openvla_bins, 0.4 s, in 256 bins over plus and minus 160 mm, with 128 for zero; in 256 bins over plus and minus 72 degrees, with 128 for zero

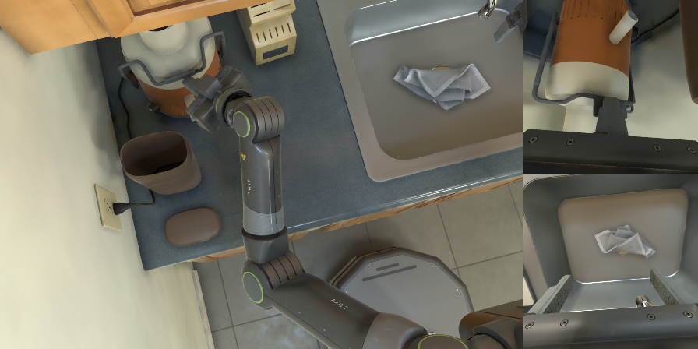R 557 -306 1124, 0 18 98, -97 24 -4, 110. L -134 -171 1005, -62 -40 68, -64 76 -14, 0. Camera 2151, 0 -18 -98

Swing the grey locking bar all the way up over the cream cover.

127 128 128 128 128 128 255 119 103 122 128 128 128 1
